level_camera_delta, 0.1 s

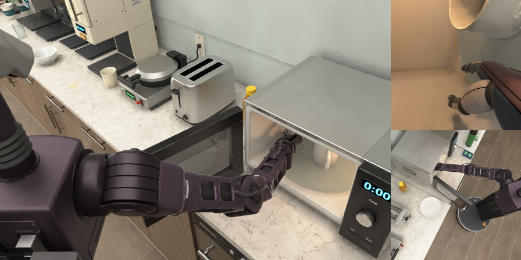R 244 754 897, -6 -18 98, 69 70 17, 65, tips 14 41 101, 20 108 94, 4 129 86, -11 63 102, -23 59 91. Camera 896, -6 64 76, 100 10 0

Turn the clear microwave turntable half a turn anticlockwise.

R506514503498501500501t500500500i500502499m500500501r500500500
